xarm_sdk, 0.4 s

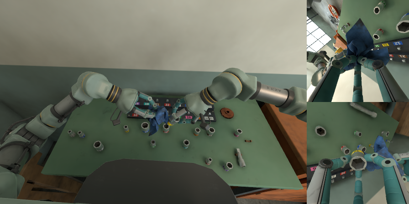R 421 -68 165, -1 58 -82, 34 77 54, 35, tips 0 -26 146, 25 11 146, -19 14 145. L 419 26 196, 0 -82 -57, 19 56 -80, 4, tips 0 7 147, 9 -6 148, -10 -6 148. Base. Camera 103 5 646, 63 4 -77, 6 -100 0
right.set_servo_cartesian([420.7, -67.9, 164.9, 146.6, -11.6, 163.5])
right.set_gripper_position(209)
right.move_thumb(0.0, -25.9, 145.9)
right.move_index(24.8, 11.3, 145.8)
right.move_middle(-18.9, 13.6, 145.4)
left.set_servo_cartesian([418.9, 26.0, 195.9, -125.5, 8.8, 173.5])
left.set_gripper_position(22)
left.move_thumb(0.0, 7.1, 147.5)
left.move_index(9.1, -6.4, 148.4)
left.move_middle(-9.5, -6.0, 148.2)
base.move(0.0, 0.0, 0.0)

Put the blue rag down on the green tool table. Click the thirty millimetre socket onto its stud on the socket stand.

right.set_servo_cartesian([420.5, -68.3, 165.7, 146.5, -11.6, 163.6])
right.set_gripper_position(117)
right.move_thumb(0.0, -3.9, 135.9)
right.move_index(-4.2, -2.7, 130.8)
right.move_middle(4.1, -2.4, 130.4)
left.set_servo_cartesian([419.7, 25.9, 196.1, -125.5, 8.8, 173.5])
left.set_gripper_position(0)
left.move_thumb(0.0, -5.4, 141.1)
left.move_index(-7.2, 4.5, 138.2)
left.move_middle(6.7, 3.9, 138.0)
base.move(0.1, -0.1, 0.0)
